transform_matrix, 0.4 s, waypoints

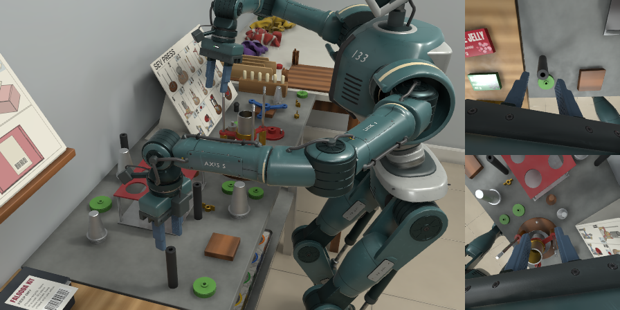R 452 -105 266, 15 18 -97, 76 -65 -1, 40. L 559 363 140, 0 0 -100, -57 -82 0, 44. Base. Camera 471 1159 828, -4 -85 -53, -100 5 1
right matrix: 0.634 0.758 0.150 0.452 0.736 -0.652 0.184 -0.105 0.237 -0.007 -0.971 0.266; gripper: 0.040
left matrix: 0.824 -0.566 0.003 0.559 -0.566 -0.824 -0.001 0.363 0.003 -0.001 -1.000 0.140; gripper: 0.044
base: 0.000 0.000 0.000

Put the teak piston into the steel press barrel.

right matrix: 0.450 0.893 0.037 0.517 0.889 -0.451 0.074 -0.080 0.083 0.000 -0.997 0.213
left matrix: 0.819 -0.574 0.000 0.559 -0.574 -0.819 -0.002 0.363 0.001 0.001 -1.000 0.140
